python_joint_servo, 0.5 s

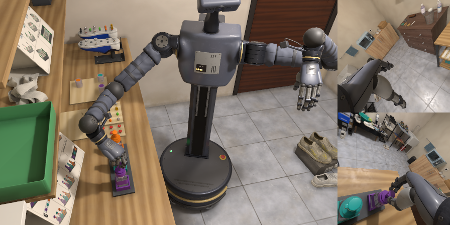R joints 51 40 -25 65 83 -89 -66, 610 -326 172, 4 4 -100, 31 95 5, 16, tips 15 29 124, 24 58 125, 5 60 125, -10 43 56, -22 42 51. L joints 114 79 -69 118 91 -98 39, 421 354 471, 0 0 -100, -100 0 0, 96, tips 15 12 123, 21 -106 124, 4 -106 125, -13 -107 122, -28 -104 102. Torso joints 740. Base. Camera 1352 -9 1184, -73 -10 -68, -15 99 1
right.servo_j([0.884, 0.698, -0.438, 1.130, 1.455, -1.555, -1.154])
right.gripper.move(0.016)
right.move_thumb(0.015, 0.029, 0.124)
right.move_index(0.024, 0.058, 0.125)
right.move_middle(0.005, 0.060, 0.125)
right.move_ring(-0.010, 0.043, 0.056)
right.move_little(-0.022, 0.042, 0.051)
left.servo_j([1.986, 1.380, -1.209, 2.061, 1.597, -1.711, 0.676])
left.gripper.move(0.096)
left.move_thumb(0.015, 0.012, 0.123)
left.move_index(0.021, -0.106, 0.124)
left.move_middle(0.004, -0.106, 0.125)
left.move_ring(-0.013, -0.107, 0.122)
left.move_little(-0.028, -0.104, 0.102)
torso.move(0.740)
base.move(0.000, 0.000, 0.000)

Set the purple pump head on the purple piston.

right.servo_j([0.874, 0.693, -0.439, 1.115, 1.452, -1.545, -1.171])
right.gripper.move(0.001)
right.move_thumb(0.016, 0.046, 0.118)
right.move_index(0.022, 0.048, 0.122)
right.move_middle(0.005, 0.055, 0.123)
right.move_ring(-0.011, 0.043, 0.056)
right.move_little(-0.021, 0.042, 0.051)
left.servo_j([1.985, 1.375, -1.210, 2.059, 1.595, -1.711, 0.678])
